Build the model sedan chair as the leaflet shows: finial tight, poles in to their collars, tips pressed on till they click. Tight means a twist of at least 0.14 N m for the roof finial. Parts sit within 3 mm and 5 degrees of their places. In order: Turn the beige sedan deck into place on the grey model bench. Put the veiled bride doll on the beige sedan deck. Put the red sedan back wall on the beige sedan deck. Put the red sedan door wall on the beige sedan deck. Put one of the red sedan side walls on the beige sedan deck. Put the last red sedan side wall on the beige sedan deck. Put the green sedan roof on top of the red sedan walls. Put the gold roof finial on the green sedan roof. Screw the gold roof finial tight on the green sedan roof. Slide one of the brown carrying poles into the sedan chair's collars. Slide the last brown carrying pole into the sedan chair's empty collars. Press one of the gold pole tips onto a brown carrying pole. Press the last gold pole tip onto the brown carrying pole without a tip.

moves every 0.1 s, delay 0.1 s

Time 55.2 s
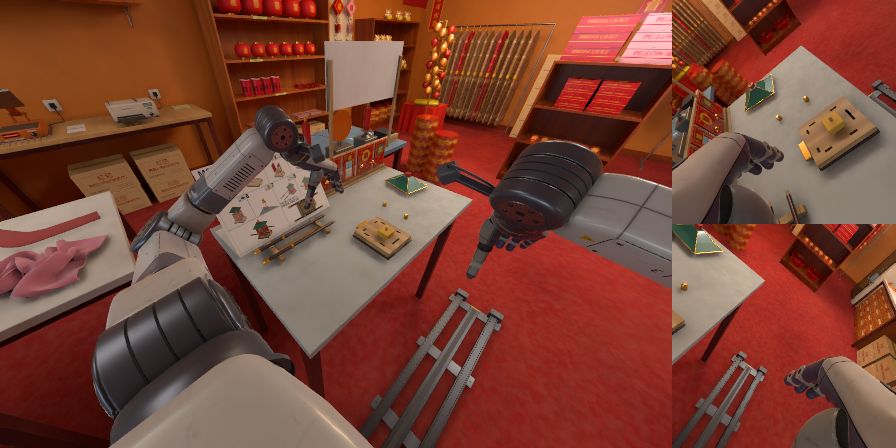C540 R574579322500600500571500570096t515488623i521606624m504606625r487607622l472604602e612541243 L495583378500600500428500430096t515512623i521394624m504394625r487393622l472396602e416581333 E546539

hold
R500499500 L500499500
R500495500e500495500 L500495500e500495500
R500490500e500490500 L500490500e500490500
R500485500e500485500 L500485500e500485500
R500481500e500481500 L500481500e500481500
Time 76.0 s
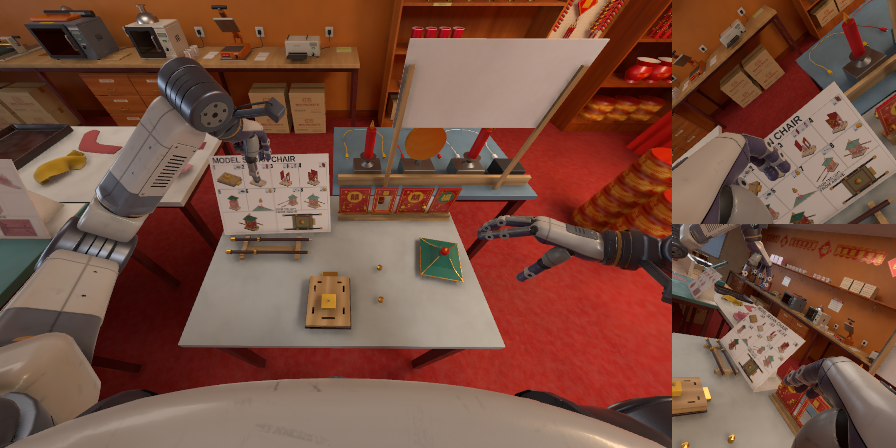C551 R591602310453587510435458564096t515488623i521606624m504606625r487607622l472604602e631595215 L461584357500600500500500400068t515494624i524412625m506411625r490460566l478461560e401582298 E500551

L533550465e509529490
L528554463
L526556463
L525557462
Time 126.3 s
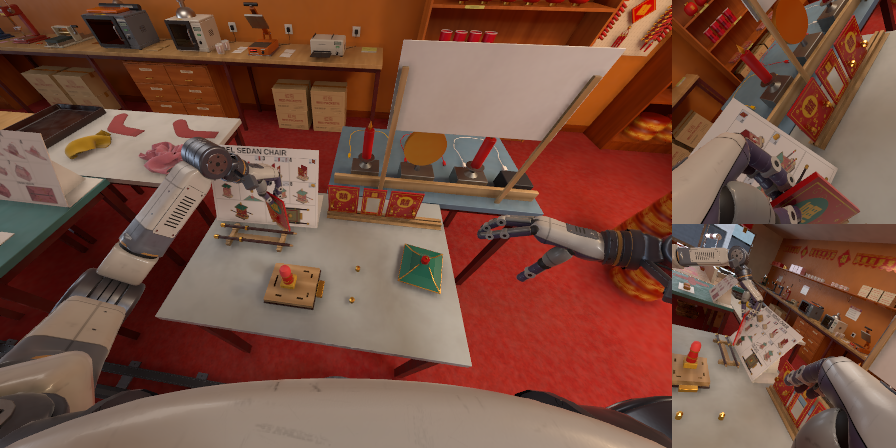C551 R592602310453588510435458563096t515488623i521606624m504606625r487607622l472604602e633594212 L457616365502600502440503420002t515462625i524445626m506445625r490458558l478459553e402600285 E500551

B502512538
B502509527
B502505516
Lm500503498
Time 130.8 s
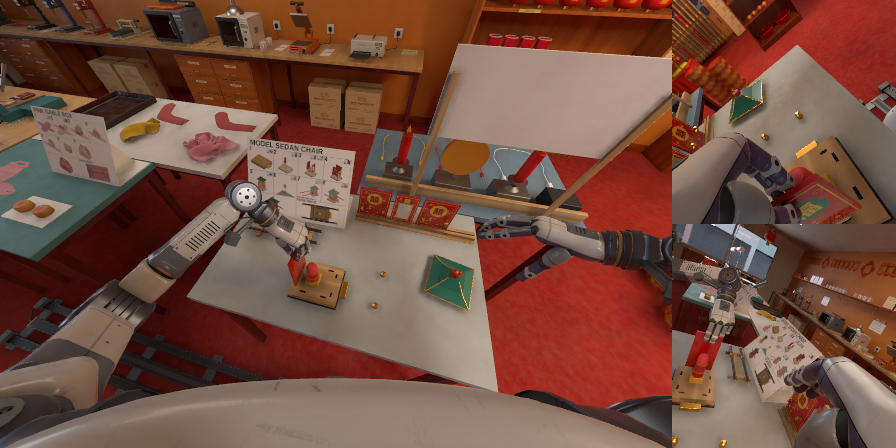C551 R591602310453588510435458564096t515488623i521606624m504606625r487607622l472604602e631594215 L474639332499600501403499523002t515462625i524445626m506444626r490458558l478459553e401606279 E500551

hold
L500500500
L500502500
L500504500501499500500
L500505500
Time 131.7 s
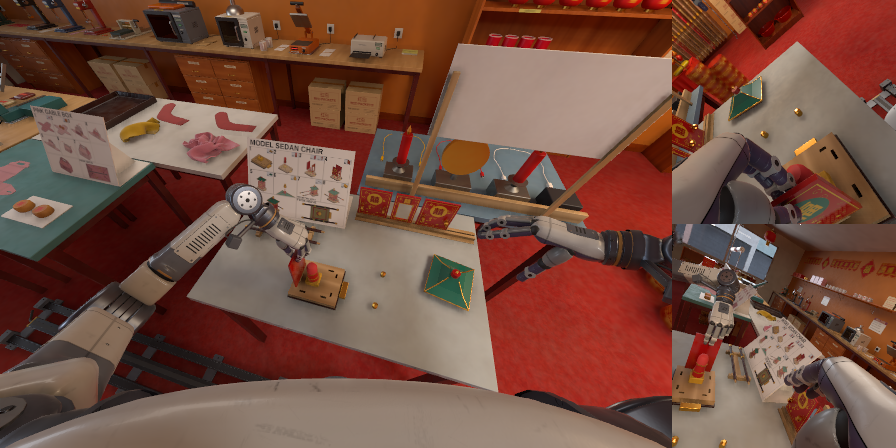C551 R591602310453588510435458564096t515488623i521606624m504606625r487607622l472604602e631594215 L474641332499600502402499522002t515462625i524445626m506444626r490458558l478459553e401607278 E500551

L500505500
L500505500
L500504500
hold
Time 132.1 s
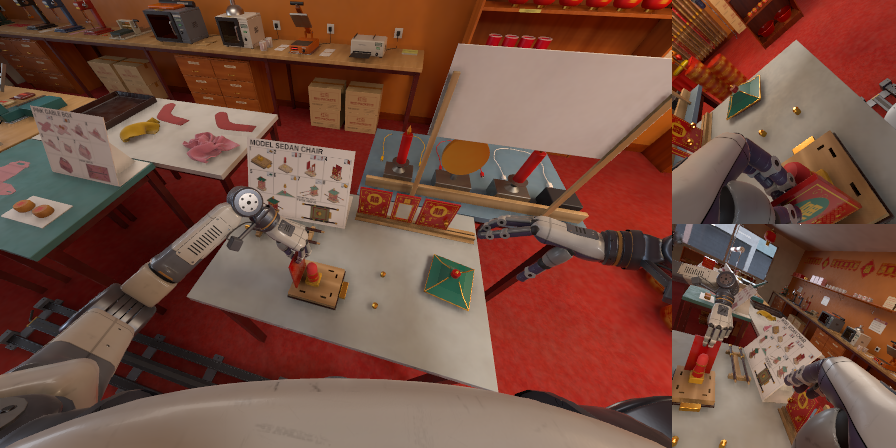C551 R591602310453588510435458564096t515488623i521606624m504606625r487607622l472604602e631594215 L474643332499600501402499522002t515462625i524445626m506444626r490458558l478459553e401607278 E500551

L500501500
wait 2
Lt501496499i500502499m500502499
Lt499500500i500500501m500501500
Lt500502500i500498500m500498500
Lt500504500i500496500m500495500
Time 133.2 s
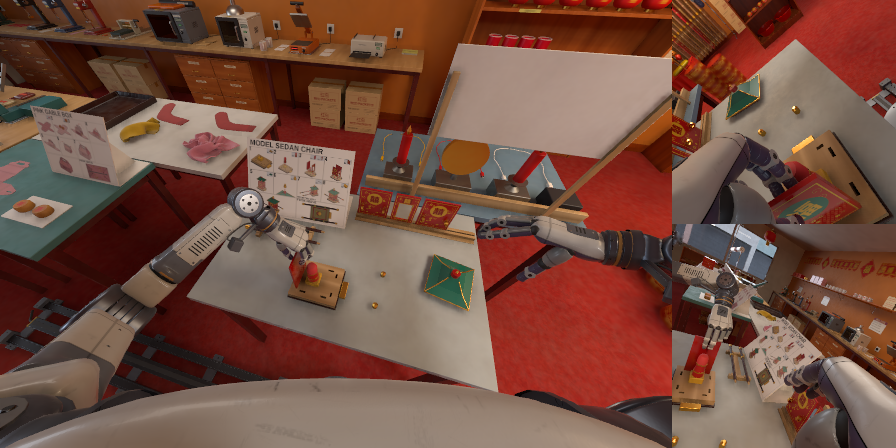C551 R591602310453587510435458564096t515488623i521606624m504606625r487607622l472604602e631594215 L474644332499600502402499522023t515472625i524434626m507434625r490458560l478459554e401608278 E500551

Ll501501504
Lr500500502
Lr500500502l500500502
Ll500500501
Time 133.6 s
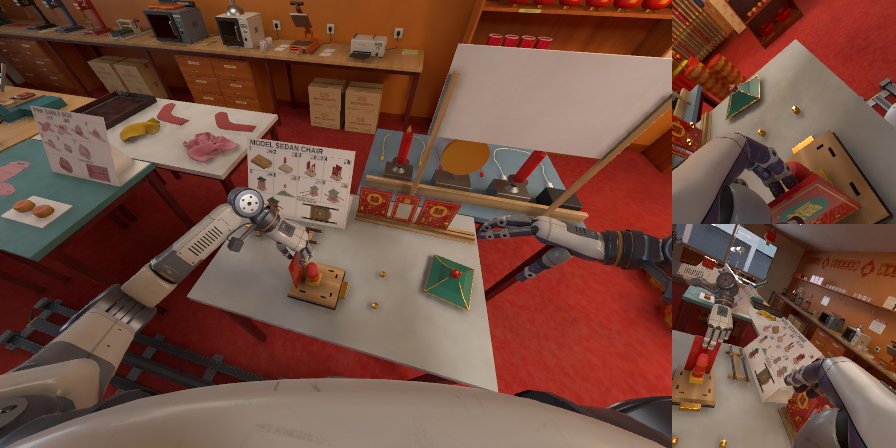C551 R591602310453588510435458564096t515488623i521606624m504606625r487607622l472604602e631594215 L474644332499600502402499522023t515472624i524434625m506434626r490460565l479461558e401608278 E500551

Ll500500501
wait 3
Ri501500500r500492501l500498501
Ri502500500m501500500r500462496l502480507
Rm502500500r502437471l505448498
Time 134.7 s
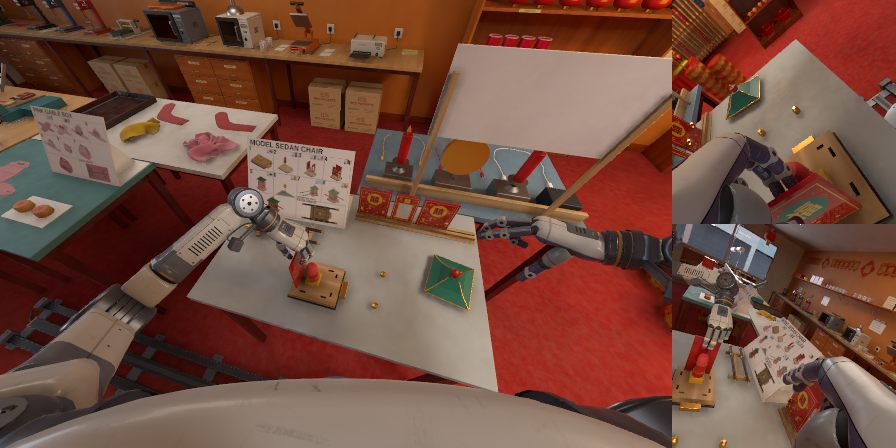C551 R591602310453588510435458564096t515488623i524605624m506606625r490540577l479539579e631594215 L474644332499600502402499522023t515472624i524434625m506434626r490460566l479461560e401608278 E500551

Rr500501497l501500498
R496504512499505498500t500511501i500485501m500488500r500500498l501500498 L500491500
R490511534498513494500t500512501l500501497 L500474499
R485517553497520491500t500513501i500487500m500488500 L496462498499498499500
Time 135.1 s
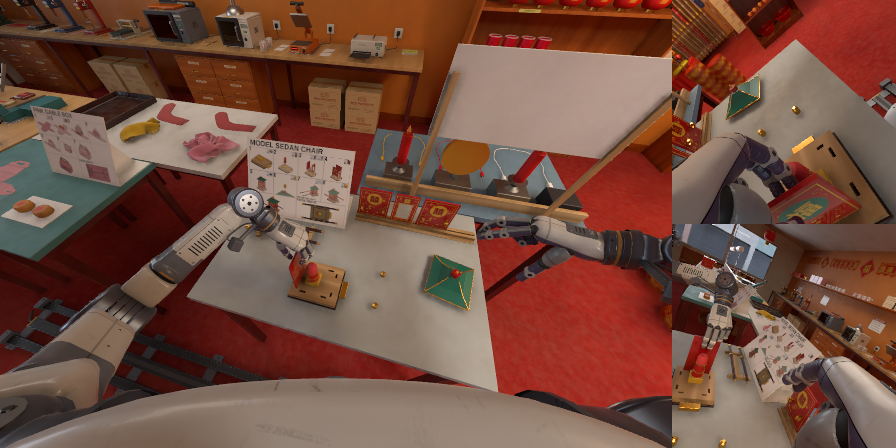C551 R591602311453588510436458565096t515490624i524602625m506604625r490541567l479538562e631594215 L474643332499600501402499522023t515472624i524434625m506434626r490460566l479461560e401607278 E500551

R482520562496523490500t500512500i500490500m500488500 L489462496498495497500
R483518556497521491500t500513500i500488500m500488500 L482470495497492496500
R486513543498517493500t500512500i500488500m500488500e520454540 L478478493497491496500
R490510533498514495500t500511500i500489500m500488500e511470535 L477483491496490495500
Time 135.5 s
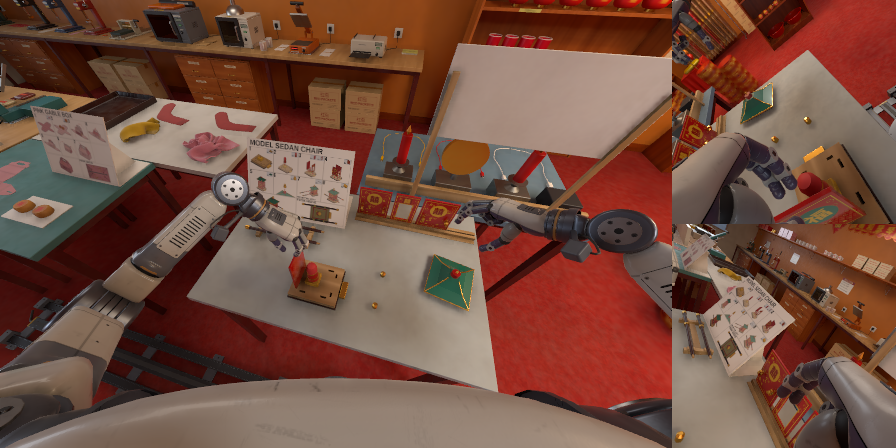C552 R585610332468593516451470582064t515507624i524584626m506587625r490540566l479539560e640581229 L471629330502600500401502516023t515472624i524434625m506434626r490460566l479461560e397603277 E500551

R493509529498512496500t500511500i500488500m500488500e498503532 L477486490496490495500
R493511535498513495500t500510500i500489500m500488500e482544534 L472484490496487494500
R489515545496517494500t500509500i500494500m500493500e469562546 L461481486495482491500
R485517552495519494500t500505500i500496500m500495500 L451479483494478489500
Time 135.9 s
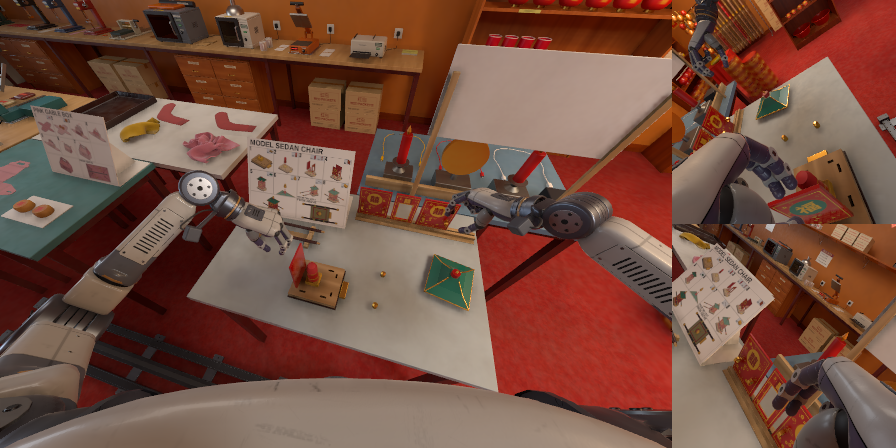C551 R582615347478596517467476591033t515521624i524568626m506571625r490540566l479539560e636588247 L460622326510599496401510499023t515472624i524434625m506434626r490460566l479461560e384599265 E500551

R484514550494519494500t500503500m500496500 L449480482495478489500
R485513545495517494500t500500499m500499500e459534552 L453481483496479489500
R488513541495516494500t500507499i499496499m500496499r500500499l500500499e460525547 L458483484497481490500e470458445
R491513538495514495500t500501500i500499500m500499500r501500500e463517542 L464484486498483491500e480467450
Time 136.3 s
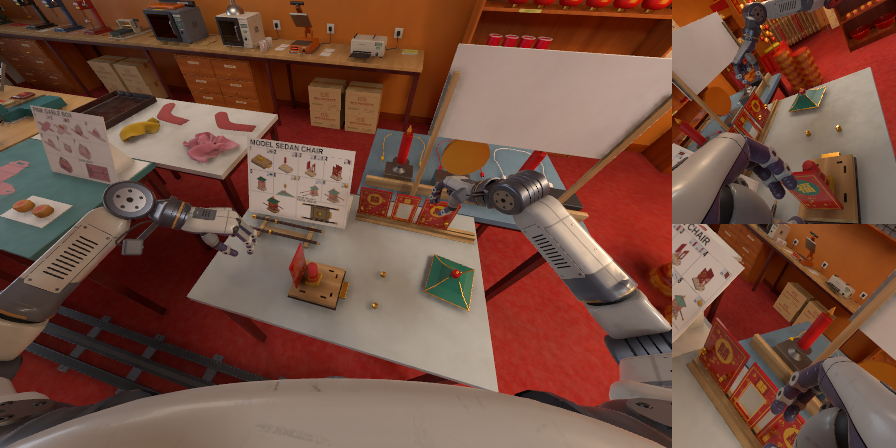C551 R577619364487598514486484598026t515525624i524565626m506567625r490540566l479539560e625599263 L444615320525597495407523473023t515472624i524434625m506434626r490460566l479461560e374590247 E500551

R492512536495513496500t500506499i500497499m500496499r500500499 L467484487499485492500e495493454
R492512534495513497500t500499500i500502500m500501500 L468486487499485492500e510522457
R490514537494514497500i500502500r500500501l500500501 L464486486499484491500e517530457
R489518542494516496500t500498501r500500501 L459484484500482490500e520528456
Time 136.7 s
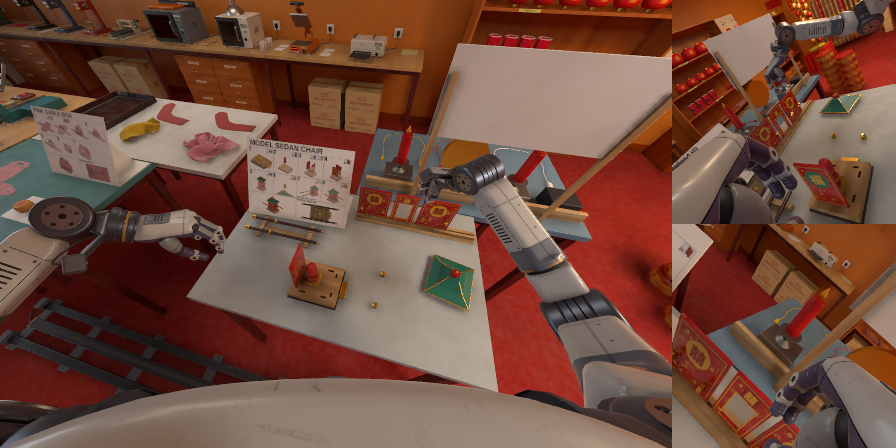C551 R573624378494599509503491600019t515530624i524563625m506564625r490540565l478539559e611604279 L431608314537593500418532453023t515472624i524434625m506434626r490460566l479461560e370586229 E500551

R489521541494515497500 L462485485500483491500
R491521533495513497500 L471489488500487493500
R495518521497508498500 L484494493500493497500
R499515511499504499500 L493497497500497499500
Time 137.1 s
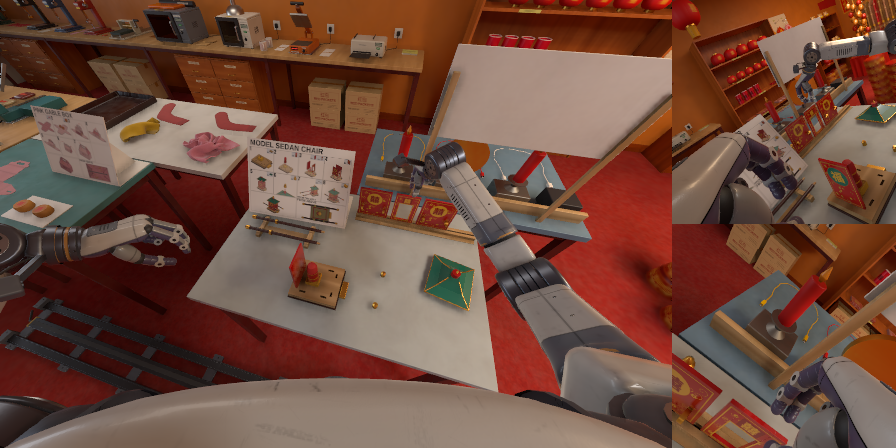C551 R569632393500600501523500597023t515528624i524565625m506566625r490540566l478539560e594602295 L417602309547588510436542436023t515472624i524434625m506434626r490460566l479461560e379596213 E500551

R501509504
R501504500
hold
hold
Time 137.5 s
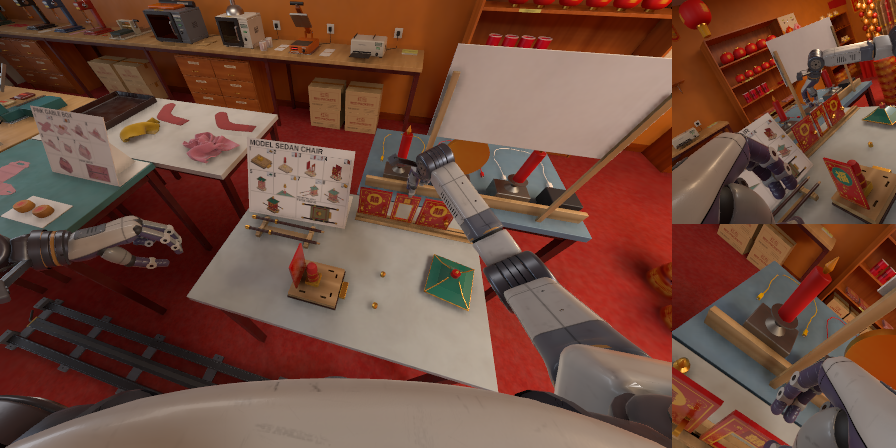C551 R568635395500600500525500597023t515528624i524565625m506566625r490540566l478539560e593602295 L416602308547587511437542435023t515472624i524434625m506434626r490460566l479461560e378596213 E500551

hold
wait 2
R501500500 L501500501
hold
hold
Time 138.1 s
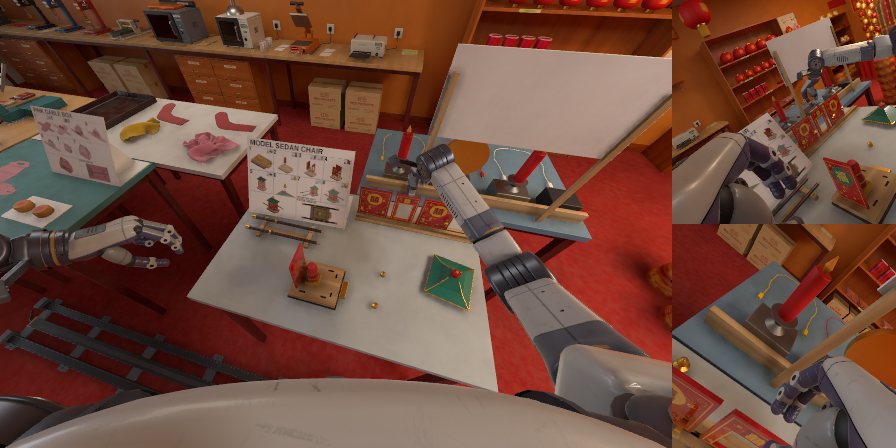C551 R568635395500600500525500597023t515528624i524565625m506566625r490540566l478539560e593602295 L416602309547587511437542435023t515472624i524434625m506434626r490460566l479461560e378596213 E500551

hold
R500508500
R499515500499501500500
R499520499
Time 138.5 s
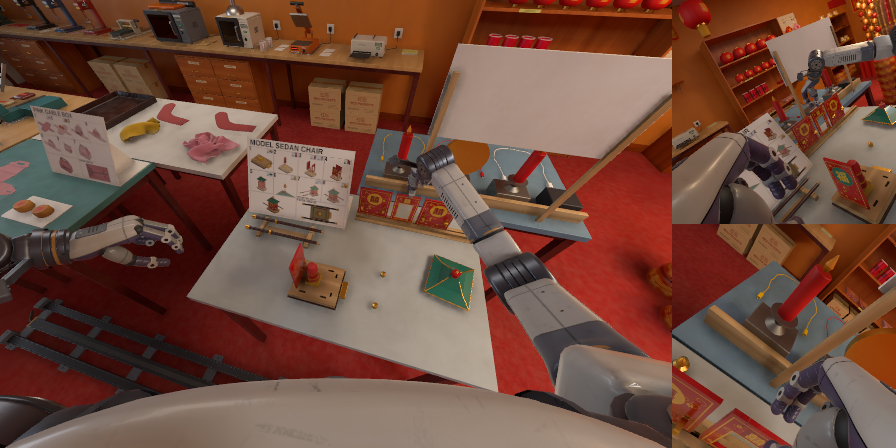C551 R569637395500600500525500597023t515528624i524565625m506566625r490540566l478539560e593602295 L416602309547587511437542435023t515472624i524434625m506434626r490460566l479461560e378596213 E500551

R499518500
R500516500
R500513500
R500508500
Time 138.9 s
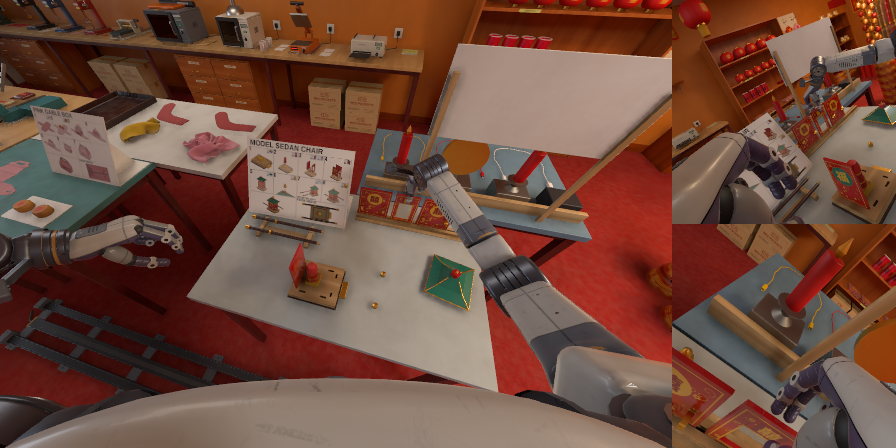C551 R569643395500600499526501597023t515528624i524565625m506566625r490540566l478539560e591604294 L416602309547588511437542435023t515472624i524434625m506434626r490460566l479461560e378596213 E500551

R500505500
hold
hold
Rt500506500i500496500m500496500
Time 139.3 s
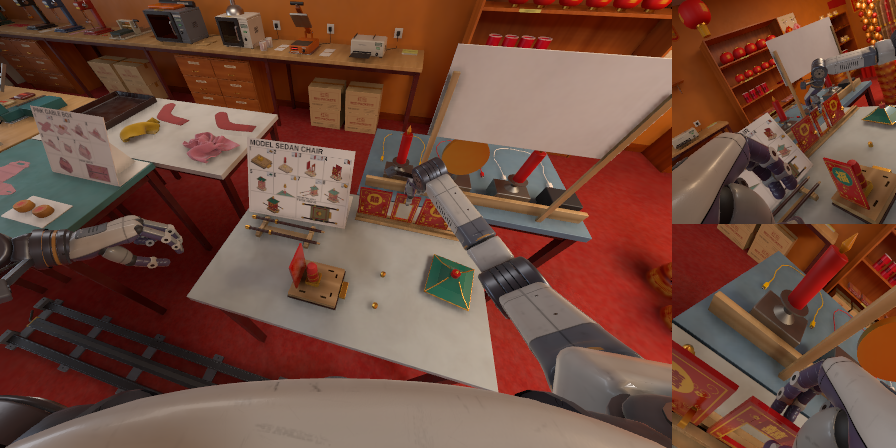C551 R569645395500600499526501597023t515528624i524565625m506566625r490540566l478539560e591605293 L416602309547587511437542435023t515472624i524434625m506434626r490460566l479461560e378596213 E500551

hold
Ri500496500m500496500
Rt500505500i500495500m500496500
Rt500504500m500496500
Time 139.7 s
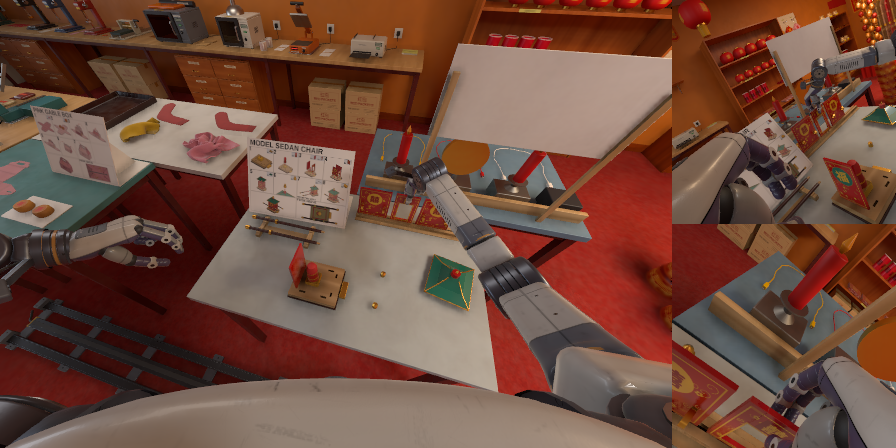C551 R568645395500600499526501597013t515533624i524561625m506562625r490540566l478539560e591605293 L416602309547587511437542435023t515472624i524434625m506434626r490460566l479461560e378596213 E500551

Rt500505500i500495500m500496500
Rt500505500i500495500m500495500
Rt500505500i500495500m500495500
Rt500500499i500500499m500495500
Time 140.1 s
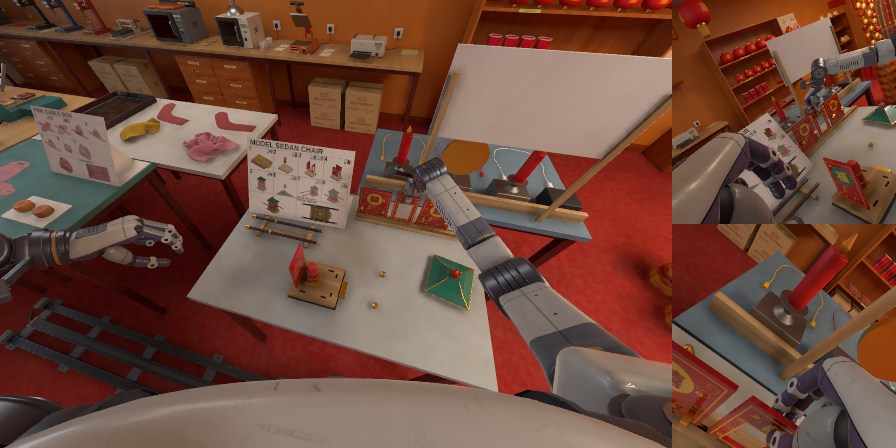C551 R568645395500600500526500597004t515538625i524556626m506557625r490540566l478539560e591605293 L416602309547587511437542435023t515472624i524434625m506434626r490460566l479461560e378596213 E500551

Rt500504498i499498499m500499499
R500501500t501509497i499497499m500499499r500500498l501500498
Rr500500497
Rm500498499l501500497
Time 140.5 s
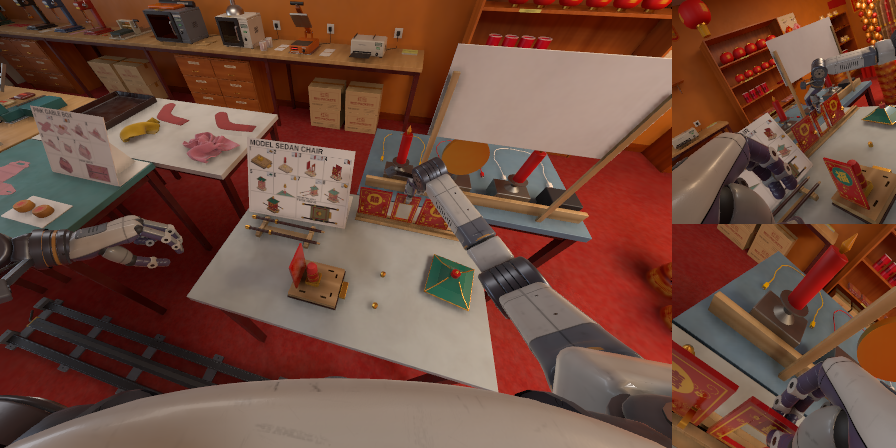C551 R569645395500600500526500597002t515538624i524556626m506556625r490540565l479539559e591605293 L416602309547587511437542435023t515472624i524434625m506434626r490460566l479461560e378596213 E500551

Rt500507498i499495498r500500497l501500497
Rt500506498m500497498r500500497
Rr500500497l500500498
hold
Ri499496499m500498499r500501498l500501498
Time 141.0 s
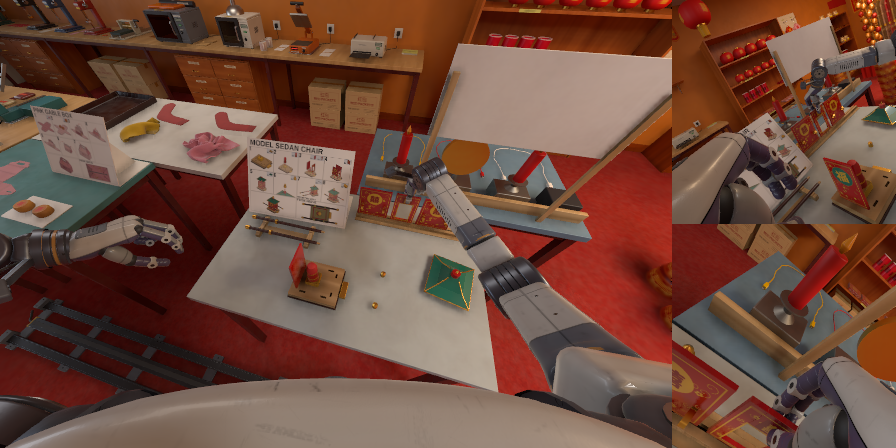C551 R569645395500600500526500597002t515538625i524555625m506556625r490540561l479539555e591605293 L416602309547587511437542435023t515472624i524434625m506434626r490460566l479461560e378596213 E500551

R500496500
R500488500
R497480493500496500500r499501499l500501499
R493477479500490500500
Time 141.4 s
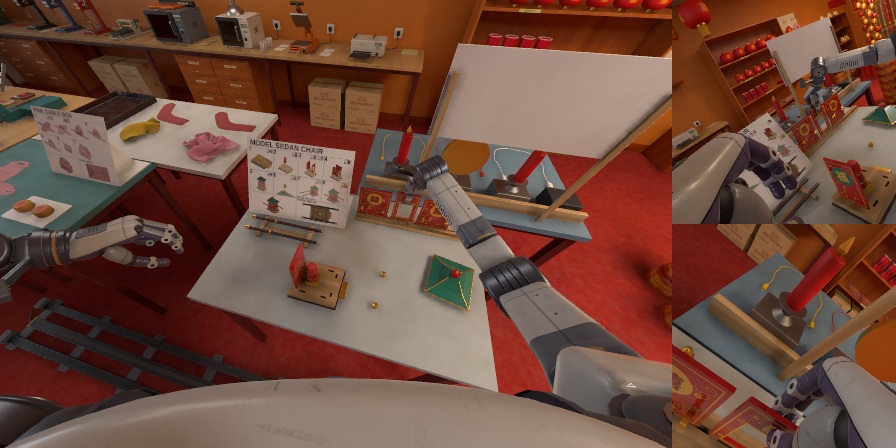C551 R568643395500600500526500597002t515538624i523556626m507556625r490541559l479540554e591605294 L416602309547587511437542435023t515472624i524434625m506434626r490460566l479461560e378596213 E500551

R486478463500483500500
R480481452501477500500e533505471
R473486446501472500500
R466491443500469500500
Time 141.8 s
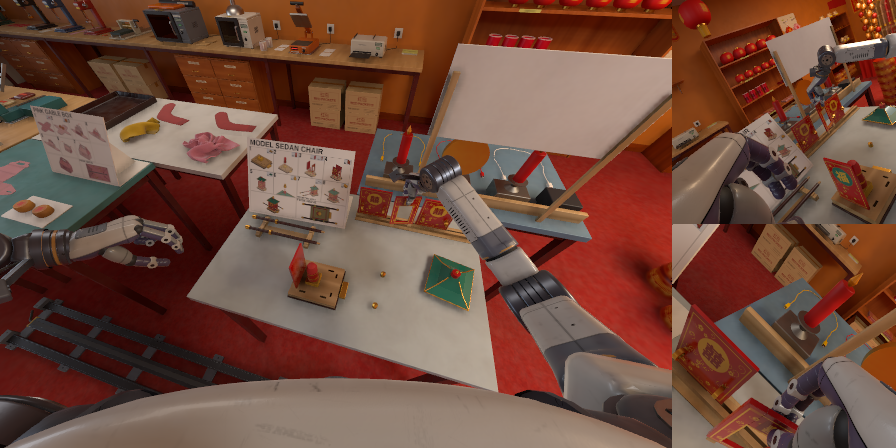C551 R563634381501600501502499600002t515538624i523555626m507556625r490541559l478541553e600606287 L416602309547587511437542435023t515472624i524434625m506434626r490460566l479461560e378596213 E500551

R460494443500469501500
R455497445500469501500
R453499446500468501500
R452500448500468501500
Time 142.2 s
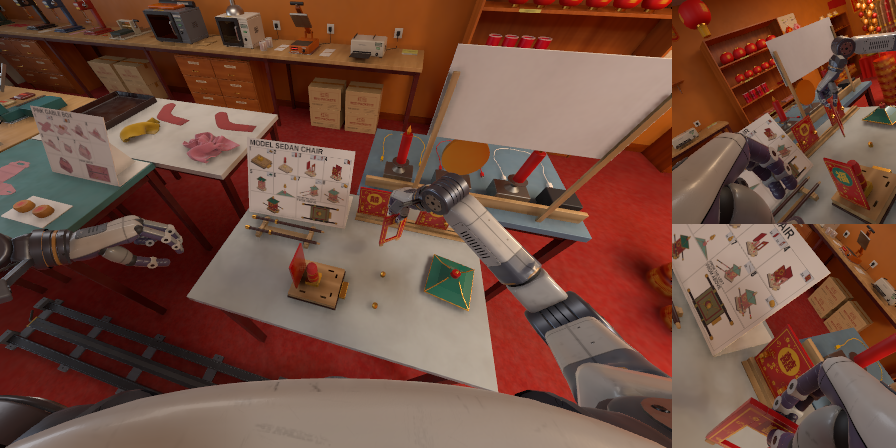C551 R547632359500600502462498592002t515538624i523555626m507556625r490541559l478541553e609608277 L416602309547587511437542435023t515472624i524434625m506434626r490460566l479461560e378596213 E500551

R451500449500468501500
R449500451500469501500
R447501453500469501500
R444501457499468501500
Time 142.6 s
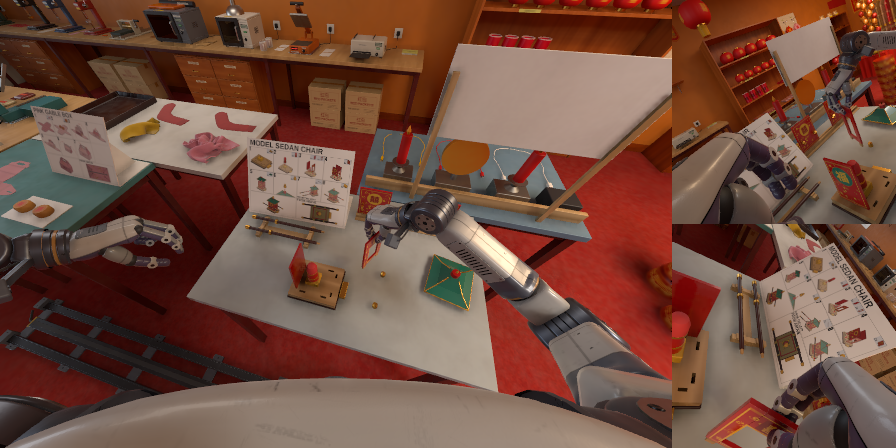C551 R529632340499600503428497569002t515538624i523555626m507556625r490541559l478541553e610609274 L416602309547587511437542435023t515472624i524434625m506434626r490460566l479461560e378596213 E500551

R445501464499470501500
R448504472500473502500
R457507480500479502500
R468510488500484501500
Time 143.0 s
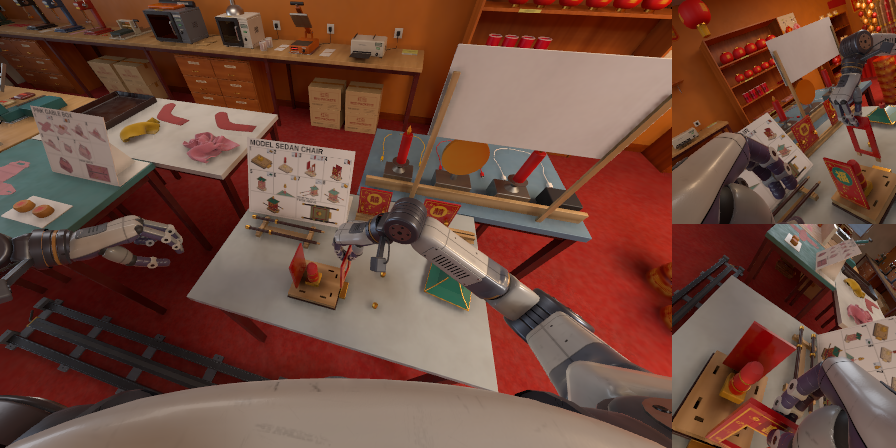C551 R508633326497600502407496537002t515538624i523555626m507556625r490541559l478541553e602611279 L416602309547588511437542435023t515472624i524434625m506434626r490460566l479461560e378596213 E500551

R480510495500490500500
R491510498
R498507500t502507498r500501499
hold
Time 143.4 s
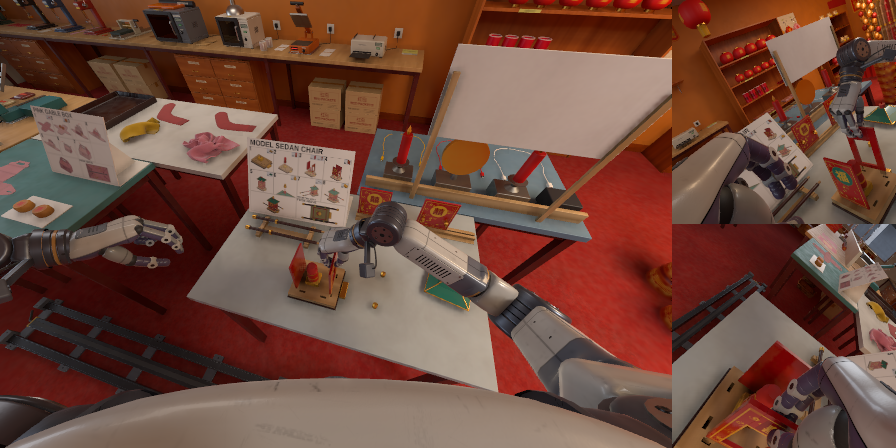C551 R501637324496600501403496526002t515538624i523555626m507556625r490541559l478541553e596613282 L416602309547588511437542435023t515472624i524434625m506434626r490460566l479461560e378596213 E500551

hold
hold
hold
hold
hold
